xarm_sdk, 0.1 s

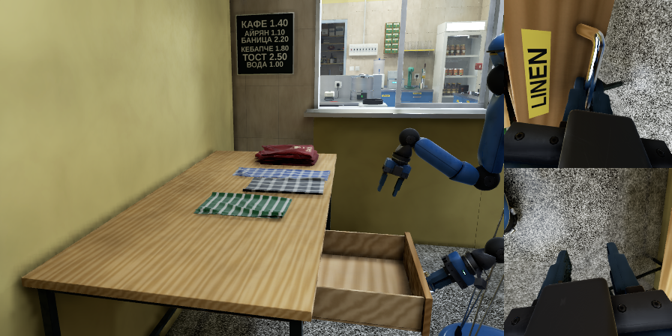R 458 -201 862, 30 1 -95, 95 0 30, 50. L 355 208 691, 81 -1 -59, -59 -1 -81, 12. Base. Camera 611 1436 1359, 23 -94 -25, -97 -23 -2
right.set_servo_cartesian([457.9, -201.1, 862.3, 162.3, -0.8, 90.2])
right.set_gripper_position(450)
left.set_servo_cartesian([355.4, 207.8, 690.6, -126.3, -0.6, -90.2])
left.set_gripper_position(107)
base.move(0.0, 0.0, 0.0)

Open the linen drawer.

right.set_servo_cartesian([456.6, -200.1, 863.4, 162.2, -0.7, 90.2])
left.set_servo_cartesian([341.2, 210.7, 690.5, -126.8, -0.1, -90.2])
left.set_gripper_position(0)
base.move(0.2, 0.1, 0.0)
